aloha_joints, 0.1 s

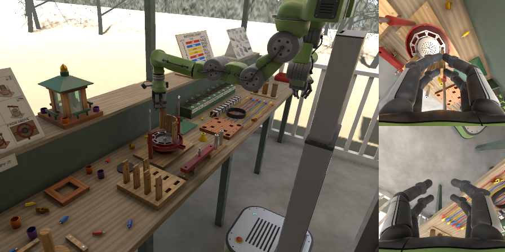R joints 86 -20 66 65 123 144 -7, 112 -584 201, 0 0 -100, 72 69 0, 35, tips 18 -26 147, 18 26 147, -18 26 147, -18 -26 147. L joints 4 35 46 15 140 118 -80, 654 238 240, -1 0 -100, 81 -59 -1, 0, tips 18 7 146, 18 -6 146, -18 -10 147, -18 10 147. Torso joints 801. Base. Camera -179 1259 785, 48 -76 -44, -83 -55 5
[0.074, 0.608, 0.807, 0.257, 2.444, 2.067, -1.398, 0.00, 0.018, 0.007, 0.146, 0.018, -0.006, 0.146, -0.018, -0.010, 0.147, -0.018, 0.010, 0.147, 1.494, -0.344, 1.144, 1.140, 2.143, 2.521, -0.119, 0.28, 0.018, -0.026, 0.147, 0.018, 0.026, 0.147, -0.018, 0.026, 0.147, -0.018, -0.026, 0.147, 0.801, 0.000, 0.000, 0.000]

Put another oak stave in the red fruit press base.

[0.076, 0.598, 0.785, 0.275, 2.464, 2.037, -1.383, 0.00, 0.018, 0.005, 0.145, 0.018, -0.002, 0.144, -0.018, -0.005, 0.145, -0.018, 0.005, 0.145, 1.494, -0.343, 1.143, 1.139, 2.143, 2.521, -0.119, 0.28, 0.018, -0.026, 0.147, 0.018, 0.026, 0.147, -0.018, 0.026, 0.147, -0.018, -0.026, 0.147, 0.801, 0.000, 0.000, 0.000]
